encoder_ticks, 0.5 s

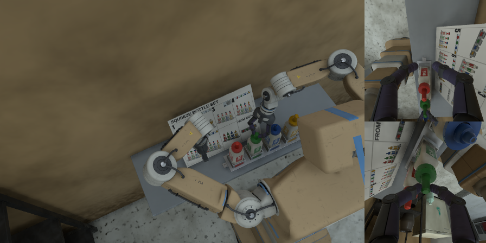R joints 100 -2 -104 86 -58 21 -26, 324 44 1010, -18 30 -94, -87 -50 0, 10, tips 0 -13 145, 0 14 146. L joints 124 45 -119 123 -74 17 -16, 332 305 1060, 0 0 -100, 100 0 0, 26, tips 0 22 146, 0 -21 146. Torso joints 578. Base. Camera -113 416 2286, 45 -7 -89, -40 -91 -13
3190,2024,867,3030,1390,2284,1749,10,0,-13,145,0,14,146,3461,2563,696,3442,1204,2246,1865,26,0,22,146,0,-21,146,578,0,0,2048

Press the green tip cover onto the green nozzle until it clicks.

3186,2024,865,3030,1392,2280,1747,17,0,-17,146,0,19,146,3460,2564,696,3442,1204,2245,1865,26,0,22,146,0,-21,146,578,0,0,2048
